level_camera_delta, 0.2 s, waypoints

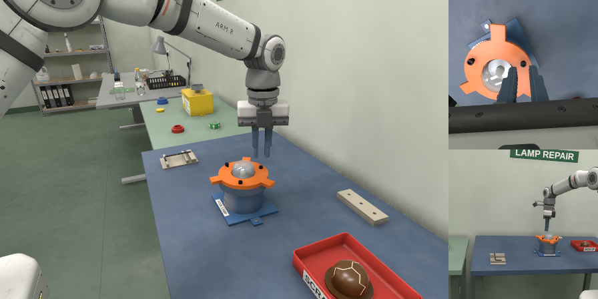R 78 280 576, -1 100 0, 100 1 -2, 16. Camera 419, -2 42 91, 100 4 0

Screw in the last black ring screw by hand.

R496492500501438500501
